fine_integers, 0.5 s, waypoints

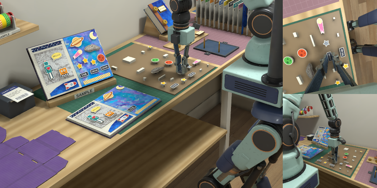R 393 -8 38, -1 0 -100, -100 0 1, 16. Base. Camera -633 1444 917, 57 -66 -49, -77 -63 -4
39332,-752,3822,22163,-22186,-124,1613,0,0,0

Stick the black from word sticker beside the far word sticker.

39331,-141,5950,22265,-22095,-116,1200,-7,-5,0
